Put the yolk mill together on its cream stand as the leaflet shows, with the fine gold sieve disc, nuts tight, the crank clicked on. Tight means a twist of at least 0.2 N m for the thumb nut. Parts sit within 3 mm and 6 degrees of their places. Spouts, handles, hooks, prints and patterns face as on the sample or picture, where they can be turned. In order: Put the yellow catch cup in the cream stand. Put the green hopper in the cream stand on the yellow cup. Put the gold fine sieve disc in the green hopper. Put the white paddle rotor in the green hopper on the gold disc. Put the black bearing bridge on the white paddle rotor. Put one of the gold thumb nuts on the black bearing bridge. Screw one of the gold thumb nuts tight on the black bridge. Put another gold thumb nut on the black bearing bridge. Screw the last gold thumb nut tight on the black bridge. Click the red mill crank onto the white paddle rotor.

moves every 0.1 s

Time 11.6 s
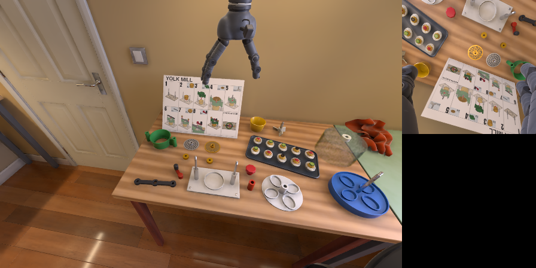C543 R523558387500600499401500484152t500408677i515590678m485590678e611455322

R499499498
B497496498
B488487493
B477476487
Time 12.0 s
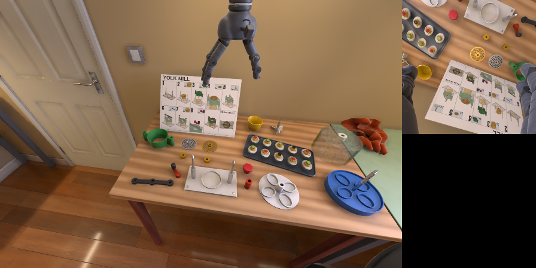C543 R524559387500600499401500484152t500408677i515590678m485590678e612455322

B469467481
B466462479
R500498499 B467463480
B472470483
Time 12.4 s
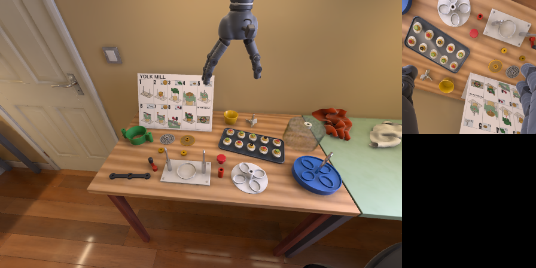C542 R523558387499600500401499484152t500408677i515590678m485590678e608456324

B482480488
hold
hold
hold
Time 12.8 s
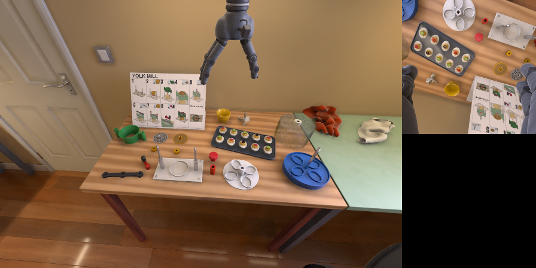C543 R522558388500600499401500484152t500408677i515590678m485590678e610455323

hold
hold
hold
hold
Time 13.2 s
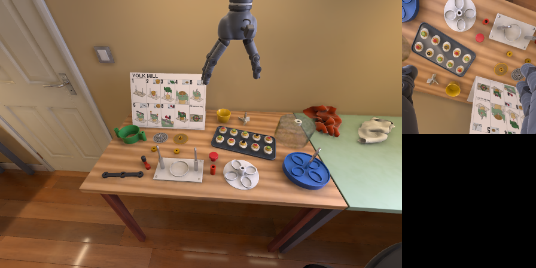C542 R523558387500600499401499484152t500408677i515590678m485590678e611456322

hold
hold
hold
R501505504t500506500i500494500m500494500
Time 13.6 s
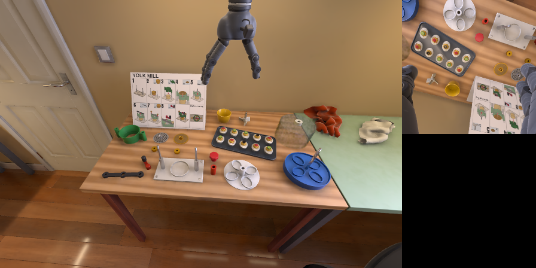C543 R523558388500600499401500484152t500408677i515590678m485590678e611455322

R502512510t500512500i500488500m500488500
R502520518t500511500i500489500m500489500
R502526524t500509499i500490499m500490499
R503532530t500507499i500489499m500489499e494517522
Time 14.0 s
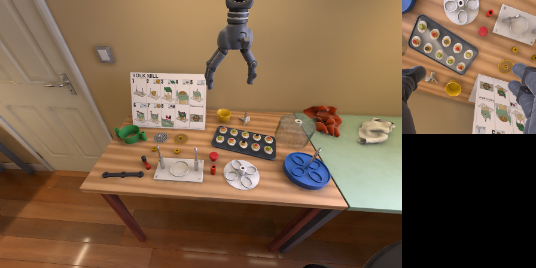C543 R525568397500600499401500484129t500423677i515575678m485575678e610460328

R504536532t500506500i500489500m500489500e493518523
R505537534t500506500i500488500m500488500e493521525
R505538534t500507500i500495500m500495500e493523526
R505538535t500508500i500495500m500495500e497532530
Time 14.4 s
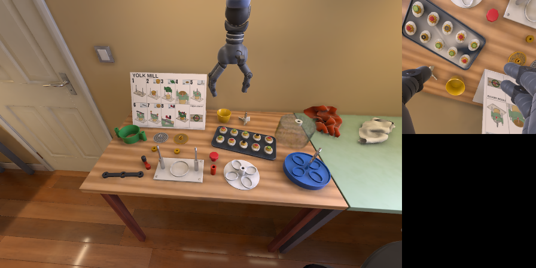C543 R527585412500600498401500484109t500431677i515563678m485563678e606468338

R505538535t500508500i500496500m500496500e500539532
R506539536t500500501e498538530
R505539535t500510501i500488500m500488500e498541530
R504538534t500503500i500499500m500499500e496540528
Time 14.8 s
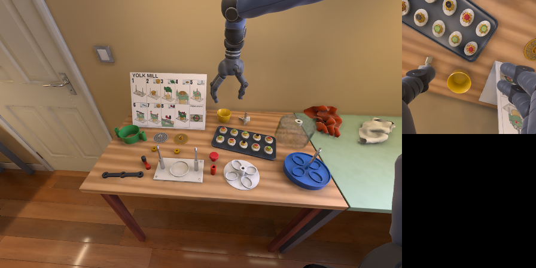C543 R530602427500600498401499484093t500439678i515555678m485555678e604483351

R505538534502500500500t500501499i500501500m500501500e491533524
R505535533t500499499i500505500m500505500e489529521
R504532530e494537522
R504527525e496535519
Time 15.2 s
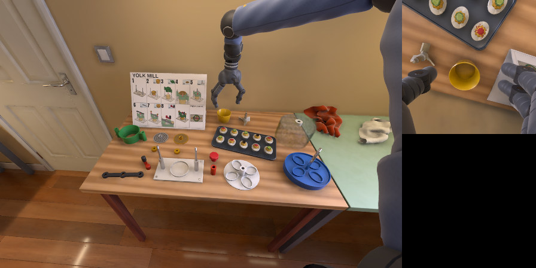C543 R533618441500600499401500484097t500439677i515559678m485559678e601497360

R505524521
R503517517
R502513512
R500506506
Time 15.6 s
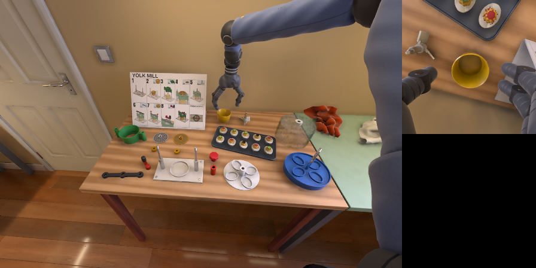C543 R535626448500600499401500484097t500439677i515559678m485559678e598505364

hold
hold
hold
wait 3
R499497498
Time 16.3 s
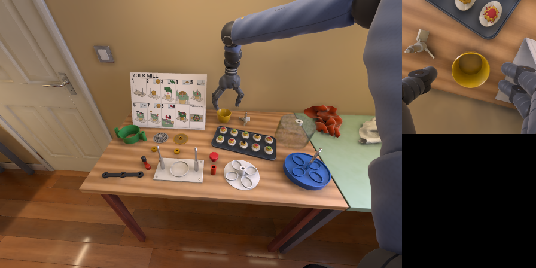C543 R535626448500600500401500484097t500439677i515559678m485559678e598505365

hold
R499497498
hold
hold
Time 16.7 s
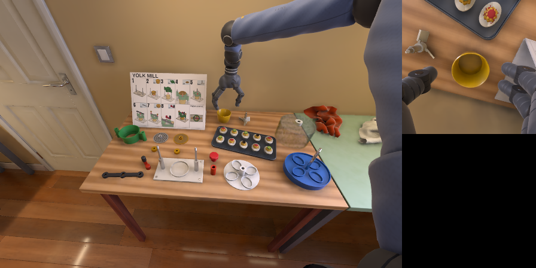C543 R534625448500600500401500484098t500439677i515559678m485559678e599505365

R497508503
R495517508
R494525509
R496528507e494531513
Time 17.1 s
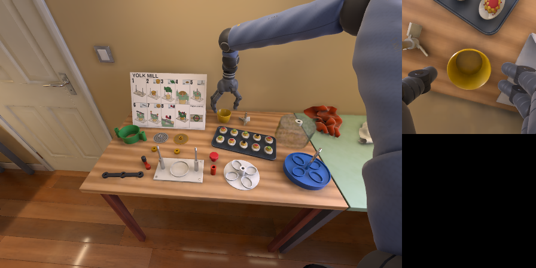C543 R533634451500600500401500484098t500439677i515559678m485559678e596509367

R498527503e499532511
R500523500
R500517498
R499512498
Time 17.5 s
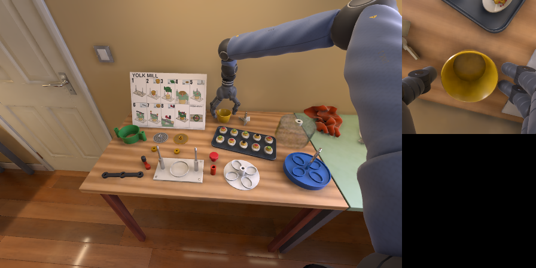C543 R533643452500600500401500484098t500439677i515559678m485559678e596518370

R499506498
hold
hold
R499498499
Rt500506500i500496500m500496500
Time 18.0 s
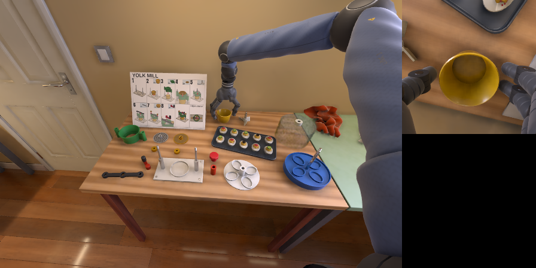C543 R533644452500600500401500484097t500439677i515559678m485559678e596520370

Ri500495500m500495500
Rt500505500i500495500m500495500
Ri500495500m500495500
Ri500495500m500495500
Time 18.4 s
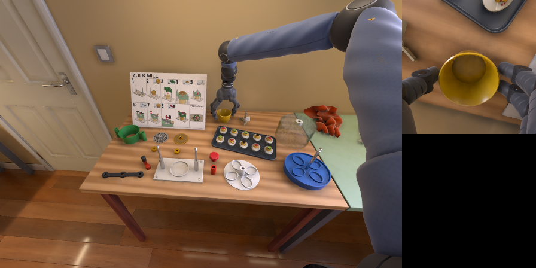C543 R533644452500600500401500484085t500445677i515553678m485553678e596520370

Rt500504500i500495500m500495500
Rt500505500i500495500m500495500
Rt500505500i500495500m500495500
Rt500505500i500495500m500495500
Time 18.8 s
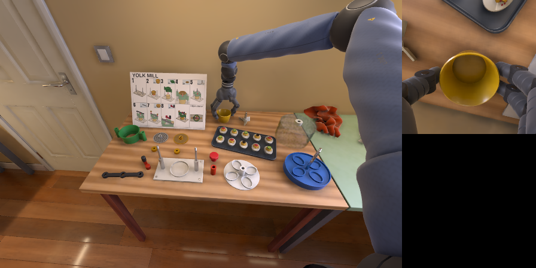C543 R533644452500600500401500484075t500450677i515547678m485547678e596520370

Rt500505500i500495500m500495500
Rt500499500i500499500m500499500
Rt500503500i500498500m500498500
Rt500508499i500495499m500495499
Rt500512499i500493499m500492499
R499497499
R499492499t500511499i500491499m500491499
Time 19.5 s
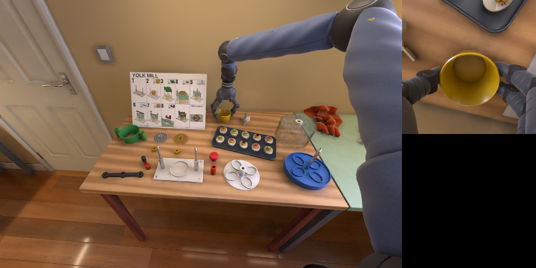C543 R533644452500600500401500484071t500452677i515546678m485546678e596520370

R500486498
R502477494500498499500
R505469488500496499500
R508461480500494500500e514477488
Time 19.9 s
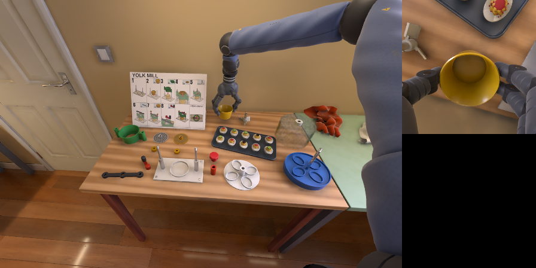C543 R534634449500600500402501480071t500452677i515545678m485546678e599515368

R510457473500493500500e520474483
R510456467499493500500e522474481
R507457462499493500500e523476480
R502459460499493500500e521477480
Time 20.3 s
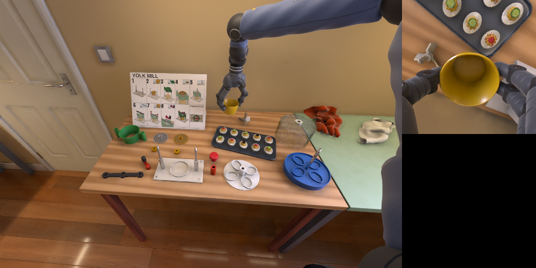C543 R538617435500600501405500470071t500452677i515545678m485546678e609503359

R497462457499492499500
R487466456499492499500
R479470456499493500500
R471476456499493500500e498486493
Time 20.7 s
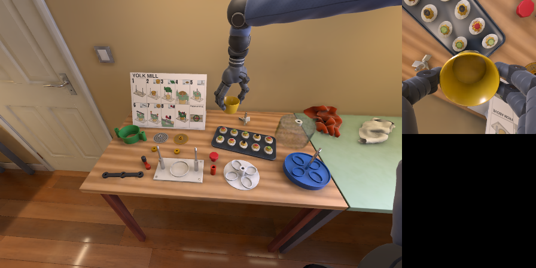C543 R532603417500600501409501460071t500452677i515545678m485546678e616494351

R465481457499492500500e490486497
R460486459499492500500e483485500
R457489462499492500500e475477499
R455491463499492500500e471477500
